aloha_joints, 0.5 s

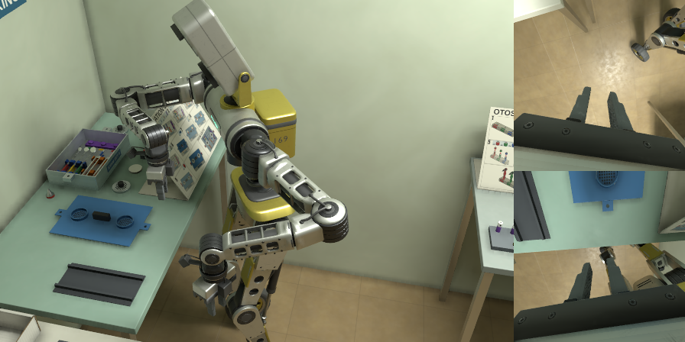R joints 86 8 -83 112 -92 97 -53, 301 38 1021, 0 0 -100, -40 -92 0, 26. L joints 92 109 -104 123 -98 80 -44, 250 458 948, 0 0 -100, -85 -52 -1, 29. Torso joints 462. Base. Camera 441 1381 2105, -25 -75 -61, -95 32 -1
[1.604, 1.908, -1.812, 2.152, -1.702, 1.399, -0.762, 0.27, 1.493, 0.143, -1.456, 1.949, -1.604, 1.694, -0.928, 0.23, 0.462, 0.000, 0.000, 0.000]

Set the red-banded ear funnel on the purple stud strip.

[1.604, 1.909, -1.811, 2.154, -1.703, 1.398, -0.761, 0.27, 1.493, 0.142, -1.456, 1.949, -1.603, 1.694, -0.928, 0.23, 0.462, -0.009, 0.001, -0.235]
